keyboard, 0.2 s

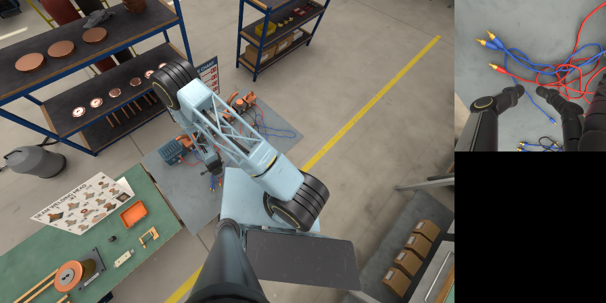R -79 1064 300, -1 99 14, -46 -13 88, 22, tips 0 -23 176, 30 125 157, 0 21 178, -30 125 157. Base. Head 5 68. Camera 1179, 0 92 38, 100 0 0

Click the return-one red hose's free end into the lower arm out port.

> d4 f1 s14 k1 e15
